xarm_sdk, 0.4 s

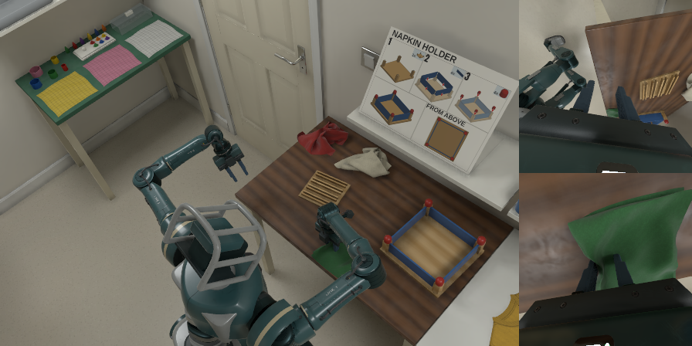R 463 -38 774, -1 -6 -100, -1 -100 6, 30. L 400 386 902, 6 -42 -91, 93 -30 20, 40. Base. Camera -169 -654 2369, 33 53 -78, 73 -67 -14
right.set_servo_cartesian([463.3, -37.5, 773.9, 176.8, 0.4, -0.3])
right.set_gripper_position(230)
left.set_servo_cartesian([399.8, 386.1, 902.4, 167.5, 21.6, 67.5])
left.set_gripper_position(307)
base.move(0.0, 0.0, 0.0)

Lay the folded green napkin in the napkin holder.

right.set_servo_cartesian([463.2, -41.4, 774.0, 176.7, 0.3, -0.3])
right.set_gripper_position(169)
base.move(0.1, 0.0, 0.0)
